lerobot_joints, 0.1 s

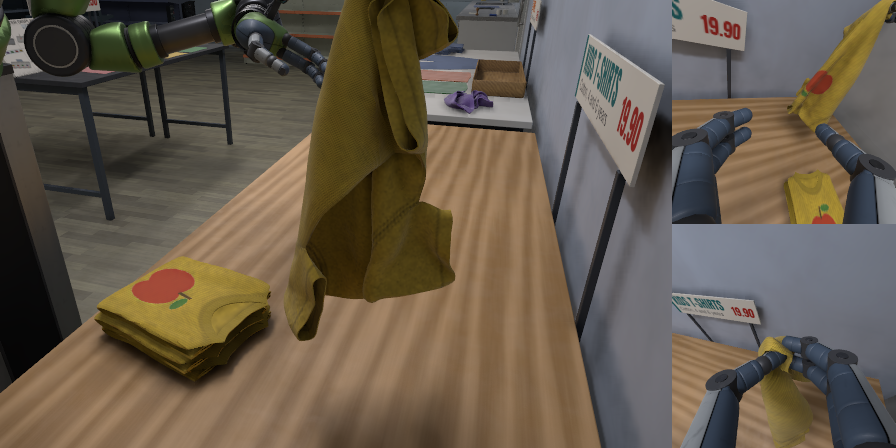R joints 6 11 125 61 -89 66, 621 -125 520, 85 30 -42, 34 -94 0, 0, tips 0 -5 140, 12 7 144, -12 8 144. L joints 27 -19 123 85 -100 38, 453 166 370, 79 -49 -37, -43 -87 24, 70, tips 0 44 146, 12 -42 146, -12 -44 146. Torso joints 816. Base. Camera 726 -567 504, -25 86 -45, 96 29 0
{"right_j1.pos": 5.9, "right_j2.pos": 10.8, "right_j3.pos": 125.0, "right_j4.pos": 61.5, "right_j5.pos": -89.3, "right_j6.pos": 66.1, "right_grip.pos": 0, "right_thumb_x.pos": 0.0, "right_thumb_y.pos": -5.4, "right_thumb_z.pos": 140.4, "right_index_x.pos": 11.5, "right_index_y.pos": 6.6, "right_index_z.pos": 144.2, "right_middle_x.pos": -11.5, "right_middle_y.pos": 7.6, "right_middle_z.pos": 144.3, "left_j1.pos": 27.4, "left_j2.pos": -19.0, "left_j3.pos": 123.0, "left_j4.pos": 84.5, "left_j5.pos": -99.8, "left_j6.pos": 38.2, "left_grip.pos": 55, "left_thumb_x.pos": 0.0, "left_thumb_y.pos": 43.9, "left_thumb_z.pos": 145.6, "left_index_x.pos": 11.5, "left_index_y.pos": -42.5, "left_index_z.pos": 146.5, "left_middle_x.pos": -11.5, "left_middle_y.pos": -43.6, "left_middle_z.pos": 146.3, "t1.pos": 815.9, "forward.pos": 0.0, "left.pos": 0.0, "turn_left.pos": 0.0}

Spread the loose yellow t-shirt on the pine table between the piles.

{"right_j1.pos": 5.6, "right_j2.pos": 10.7, "right_j3.pos": 125.2, "right_j4.pos": 61.2, "right_j5.pos": -89.2, "right_j6.pos": 66.3, "right_grip.pos": 0, "right_thumb_x.pos": 0.0, "right_thumb_y.pos": 14.9, "right_thumb_z.pos": 127.3, "right_index_x.pos": 11.5, "right_index_y.pos": -12.6, "right_index_z.pos": 133.8, "right_middle_x.pos": -11.5, "right_middle_y.pos": -13.3, "right_middle_z.pos": 133.2, "left_j1.pos": 27.9, "left_j2.pos": -19.0, "left_j3.pos": 123.0, "left_j4.pos": 84.7, "left_j5.pos": -100.2, "left_j6.pos": 38.1, "left_grip.pos": 56, "left_thumb_x.pos": 0.0, "left_thumb_y.pos": 43.7, "left_thumb_z.pos": 145.5, "left_index_x.pos": 11.5, "left_index_y.pos": -42.8, "left_index_z.pos": 146.5, "left_middle_x.pos": -11.5, "left_middle_y.pos": -43.6, "left_middle_z.pos": 146.4, "t1.pos": 815.9, "forward.pos": -1.9, "left.pos": 8.0, "turn_left.pos": 0.0}
